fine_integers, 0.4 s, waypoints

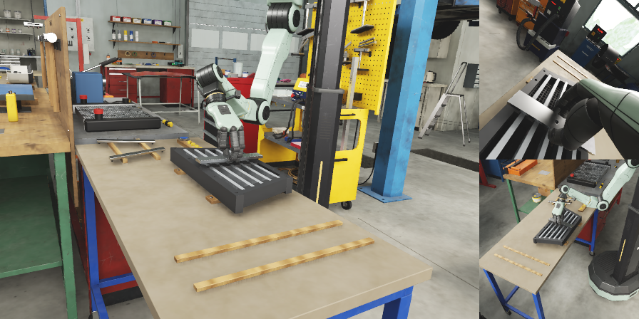R 249 518 87, -3 -2 -100, -48 88 0, 31, tips 19 30 149, 31 79 151, 8 81 149, -13 51 68. Base. Camera 206 1646 398, 1 -96 -28, -100 -3 5
24949,51758,8682,7677,-30167,136,3073,1941,3009,14861,3110,7931,15075,837,8054,14943,-1336,5131,6783,0,0,0

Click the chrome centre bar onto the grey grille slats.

24938,51775,7914,7766,-29980,355,1578,2155,4809,14420,2938,6904,14790,798,7387,14707,-1331,5048,6828,1,0,2
